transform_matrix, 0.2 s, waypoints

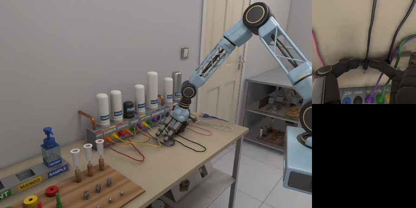R 714 -171 806, 22 2 -97, 30 95 8, 23, tips 0 -24 157, 30 125 157, 0 23 160, -30 125 157. Base. Camera 244 987 1415, 43 -84 -33, -89 -46 0
matrix: -0.927 0.300 0.223 0.714 0.311 0.950 0.015 -0.171 -0.207 0.084 -0.975 0.806; gripper: 0.023; thumb: 0.000 -0.024 0.157; index: 0.030 0.125 0.157; middle: 0.000 0.023 0.160; ring: -0.030 0.125 0.157
base: 0.000 0.000 0.000

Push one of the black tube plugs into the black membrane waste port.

matrix: -0.928 0.300 0.220 0.712 0.305 0.952 -0.011 -0.176 -0.212 0.057 -0.976 0.802; gripper: 0.020; thumb: 0.000 -0.022 0.158; middle: 0.000 0.024 0.160; ring: -0.030 0.124 0.157
